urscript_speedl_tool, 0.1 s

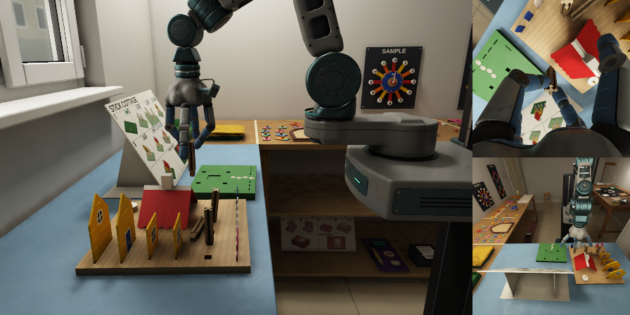R -117 206 816, -1 100 -1, -100 -1 2, 9, tips 0 -15 156, 98 0 156, 0 13 157, -97 0 156. Base. Camera 382, 0 29 96, 100 1 0

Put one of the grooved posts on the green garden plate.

speedl(in_tool([-0.223, 0.025, 0.055, -0.01, -0.02, 0.08]), a=5)
rq_move(255)
set_thumb([0.000, 0.000, 0.000])
set_index([0.000, 0.000, 0.000])
set_middle([0.000, 0.000, 0.000])
set_ring([0.000, 0.000, 0.000])
set_base([0.000, 0.000, 0.00])
